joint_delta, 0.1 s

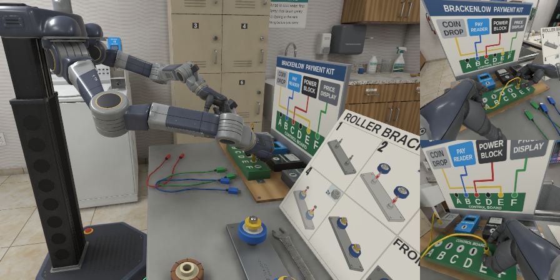R joints 55 68 -75 39 119 -55 -22, 647 -373 74, 8 67 -74, 100 -6 6, 15, tips 15 26 124, 15 68 125, 7 43 74, -10 40 65, -21 39 59. L joints 0 71 -77 71 44 -52 82, 565 -193 140, -5 -57 -82, -100 9 0, 72, tips 15 12 123, 15 -106 124, 6 -44 75, -10 -40 66, -21 -39 60. Torso joints 568. Base. Camera 339 -1152 426, 18 92 -35, 98 -20 0

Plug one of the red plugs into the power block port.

R501503502498500496500499t500499500i500499500m500500500r500500500l500499500 L500500500499500501500499t500500500i500500500m500501501r500500500l500500500 B500500500
